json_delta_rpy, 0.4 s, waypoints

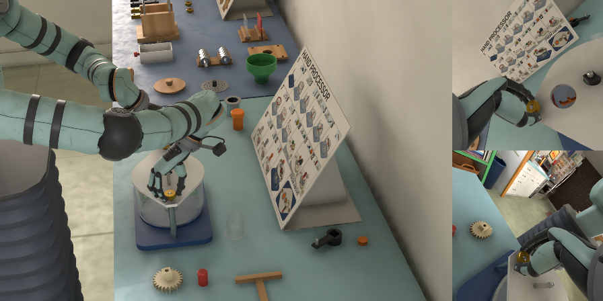R 414 -106 141, 0 0 -100, -96 -28 0, 22, tips 13 20 105, 20 54 106, 5 57 105. L 415 107 141, 0 1 -100, -96 -28 -1, 23, tips 13 -20 105, 20 -55 106, 6 -55 106. Base. Camera 402 -1394 1082, 9 83 -55, 99 -13 -4

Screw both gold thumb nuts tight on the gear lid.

{"right": {"position": {"x": 0.3, "y": 2.0, "z": 0.0}, "rotation": {"roll": -0.2, "pitch": -0.7, "yaw": -15.2}, "grip": 0.07, "thumb": {"thumb_x": 0.5, "thumb_y": 11.8, "thumb_z": -2.5}, "index": {"index_x": -1.0, "index_y": -4.4, "index_z": -2.1}, "middle": {"middle_x": 0.0, "middle_y": -6.2, "middle_z": -1.9}}, "left": {"rotation": {"roll": -0.3, "pitch": 0.5, "yaw": -14.7}, "grip": 0.07, "thumb": {"thumb_x": 1.1, "thumb_y": -16.5, "thumb_z": -4.1}, "index": {"index_x": -1.0, "index_y": 6.0, "index_z": -2.2}, "middle": {"middle_x": -0.4, "middle_y": 6.7, "middle_z": -3.4}}, "base": {"forward": 0.5, "left": 0.1, "turn_left": 0.0}}
